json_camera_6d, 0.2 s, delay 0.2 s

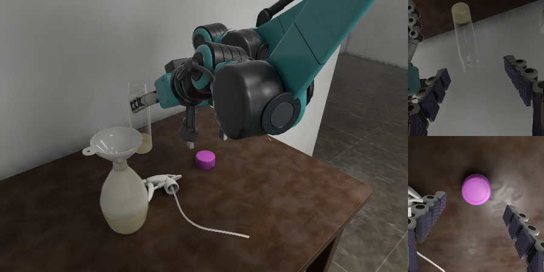R 8 6 826, -3 85 53, 89 -22 40, 84. L -99 -71 657, -47 8 88, -84 26 -48, 80. Camera 524, 3 -85 -52
{"right": {"position": [0.008, 0.006, 0.826], "rotation": [-0.455, -0.480, 0.750, 0.890, -0.217, 0.401], "gripper": 0.084}, "left": {"position": [-0.099, -0.071, 0.657], "rotation": [0.263, 0.963, 0.055, -0.841, 0.257, -0.477], "gripper": 0.080}}

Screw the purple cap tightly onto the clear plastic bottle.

{"right": {"position": [0.005, 0.042, 0.850], "rotation": [-0.455, -0.477, 0.752, 0.890, -0.210, 0.406], "gripper": 0.084}, "left": {"position": [-0.099, -0.071, 0.657], "rotation": [0.263, 0.963, 0.055, -0.841, 0.257, -0.477], "gripper": 0.080}}
